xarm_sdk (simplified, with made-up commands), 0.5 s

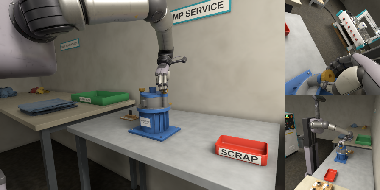R 489 -205 199, 0 0 -100, -95 -30 0, 21, tips 13 23 104, 21 56 105, 5 57 105, -9 36 47. Base. Camera -114 -596 292, 75 64 -15, 64 -76 -5
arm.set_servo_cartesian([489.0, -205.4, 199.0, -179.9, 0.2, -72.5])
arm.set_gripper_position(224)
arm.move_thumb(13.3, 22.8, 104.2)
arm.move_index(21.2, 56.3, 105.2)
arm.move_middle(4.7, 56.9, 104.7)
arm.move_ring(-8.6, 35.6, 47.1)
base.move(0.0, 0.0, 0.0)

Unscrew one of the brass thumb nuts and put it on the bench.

arm.set_servo_cartesian([489.0, -207.8, 199.4, -180.2, 0.2, 4.5])
arm.set_gripper_position(69)
arm.move_thumb(15.7, 50.9, 92.0)
arm.move_index(18.3, 40.8, 100.2)
arm.move_middle(4.5, 43.2, 99.5)
arm.move_ring(-8.6, 35.3, 47.8)
base.move(-0.2, -0.1, 0.0)
